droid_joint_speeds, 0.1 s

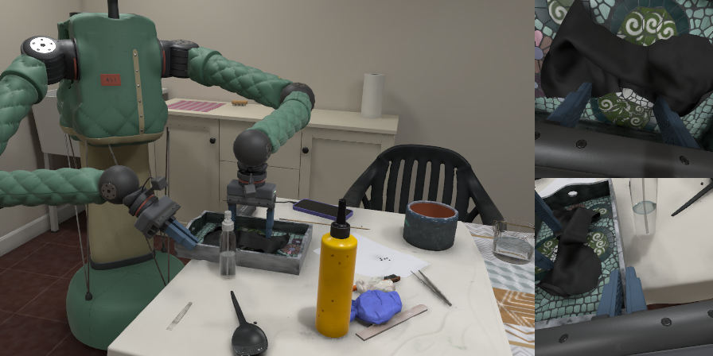R joints 54 32 -59 90 -120 44 -1, 949 -36 41, 55 61 -57, 74 -67 0, 7. L joints 79 29 -85 76 80 -86 6, 927 124 31, 0 0 -100, -67 -74 0, 80. Torso joints 586. Camera 1851 -341 514, -83 46 -32, 47 88 3

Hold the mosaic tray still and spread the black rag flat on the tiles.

[0.00, 0.01, 0.00, 0.00, 0.00, 0.00, 0.00, 0.96, -0.02, 0.02, 0.00, 0.03, -0.01, 0.01, 0.00, 0.23, 0.001]
